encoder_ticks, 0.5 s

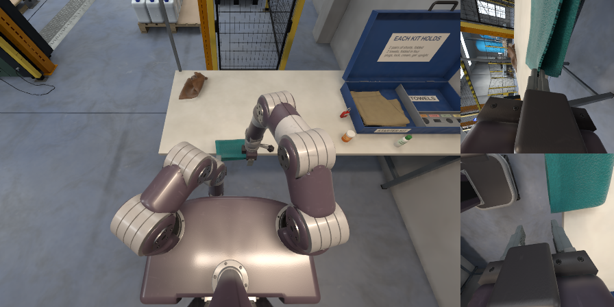R joints -13 56 36 75 0 13 -77, 434 -101 882, -1 0 -100, 100 0 -1, 56. L joints -33 83 63 39 32 -75 -87, 461 63 832, 94 -1 -34, -34 0 -94, 3. Torso joints 890. Base. Head 0 62. Camera 7 -1 1746, 47 0 -88, 0 -100 0
1897,2684,2456,2903,2048,2201,1176,56,1671,2994,2764,2495,2409,1196,1063,3,890,0,0,2048,2047,2754

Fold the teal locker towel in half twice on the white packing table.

1895,2696,2445,2887,2049,2218,1176,53,1671,3007,2757,2487,2408,1198,1062,2,890,0,0,2048,2047,2754
